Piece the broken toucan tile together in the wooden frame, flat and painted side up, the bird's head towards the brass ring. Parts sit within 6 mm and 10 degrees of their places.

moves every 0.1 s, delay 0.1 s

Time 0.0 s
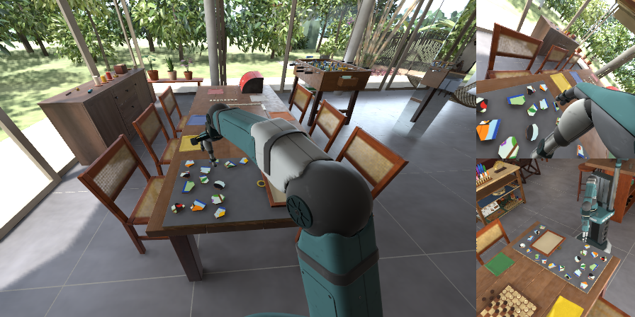C538 R471605387500600500453500588096t515488623i521606624m504606625e529547285

hold
R500499500
R500496500e500496500
R500492500e500491500
R500488500e500487500
R500484500e500483500
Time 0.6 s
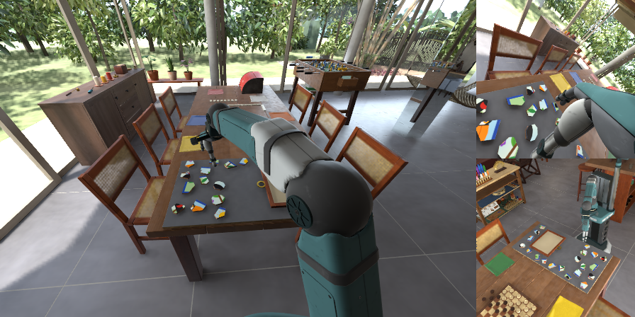C538 R471605387500600500453500588096t515488623i521606624m504606625e529547285

R500480500e500480500
R500477500e500478500
R500473500e500478499
R500473500e500478499
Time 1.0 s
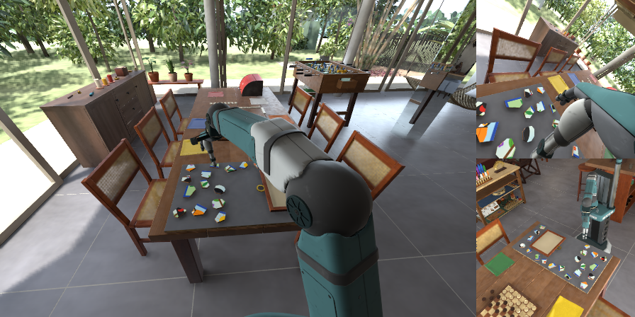C538 R471605387500600500453500588096t515488623i521606624m504606625e529547286

R501476500e500478499
R501478500e500478500
R500478500e500478500
R500478500e500478500
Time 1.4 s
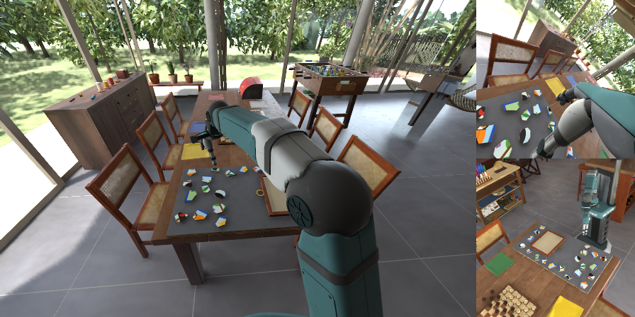C538 R471604387500600500453500588096t515488623i521606624m504606625e529547285

R500479500e500478500
R500479500e500478500
R500478500e500478500
R500478500e500478500
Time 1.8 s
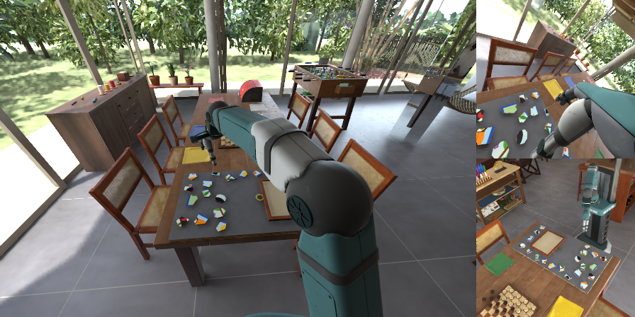C538 R471604387500600500453500588096t515488623i521606624m504606625e529547285

R500478500e500478500
R500479500e500478500
R500478500e500478500
R500479500e500479500
